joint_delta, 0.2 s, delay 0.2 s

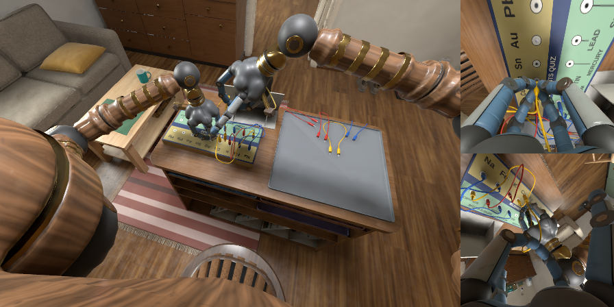R joints 24 87 -81 111 92 -64 -3, 569 187 282, 0 58 -82, 0 82 58, 0, tips 0 -7 166, 128 0 171, 0 8 164, -128 0 171. L joints 68 63 -88 118 74 -96 -86, 579 269 72, 0 -20 -98, 70 70 -14, 5, tips 0 13 178, 16 0 178, 0 -12 177, -9 1 177. Torso joints 291. Base. Camera 104 24 723, 53 17 -83, 31 -95 0

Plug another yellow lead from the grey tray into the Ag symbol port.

R500500500499500500500500t500505496i499500500m500495497r500500500 L510489494496495511486495t500476483i464500473m500533474r535499472 B500500500
